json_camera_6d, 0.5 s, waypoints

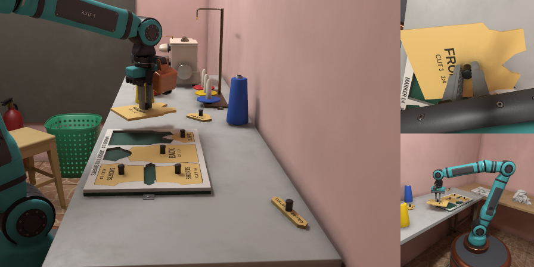R -170 -90 1352, -2 94 33, 74 -20 64, 15. Camera 430, 2 -95 -32
{"arm": {"position": [-0.170, -0.090, 1.352], "rotation": [-0.669, -0.260, 0.697, 0.743, -0.202, 0.638], "gripper": 0.015}}

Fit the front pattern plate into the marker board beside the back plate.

{"arm": {"position": [-0.169, -0.022, 1.255], "rotation": [-0.240, -0.313, 0.919, 0.970, -0.055, 0.235], "gripper": 0.000}}
